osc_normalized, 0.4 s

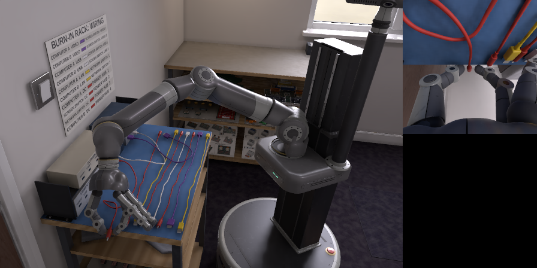R 786 145 14, 16 50 -85, -88 46 11, 22, tips 0 -24 176, 30 123 158, 0 21 178, -30 125 157. Base. Camera 811 855 756, -34 -78 -52, -92 38 3

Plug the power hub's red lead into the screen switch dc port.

[0.007, 0.019, -0.010, 0.000, 0.000, 0.000, 0.71, 0.000, 0.000, 0.000, 0.000, -0.014, 0.012, 0.000, 0.000, 0.000, 0.000, 0.000, 0.000, 0.000, 0.000, 0.000]
